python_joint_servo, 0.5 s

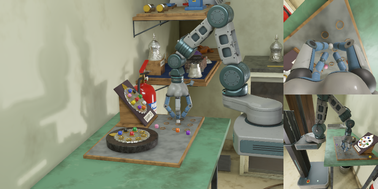R joints 37 -28 7 135 0 38 -112, 460 -142 60, 0 0 -100, -22 97 0, 28, tips 0 -23 157, 24 0 158, 0 24 157, -23 0 157. Torso joints 577. Base. Camera 13 1668 688, 32 -91 -27, -95 -32 -5
arm.servo_j([0.649, -0.494, 0.115, 2.361, -0.002, 0.665, -1.949])
arm.gripper.move(0.028)
arm.move_thumb(0.000, -0.023, 0.157)
arm.move_index(0.024, 0.000, 0.158)
arm.move_middle(0.000, 0.024, 0.157)
arm.move_ring(-0.023, 0.000, 0.157)
torso.move(0.577)
base.move(0.000, 0.000, 0.000)

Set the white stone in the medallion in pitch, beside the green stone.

arm.servo_j([0.645, -0.492, 0.188, 2.374, -0.001, 0.579, -1.947])
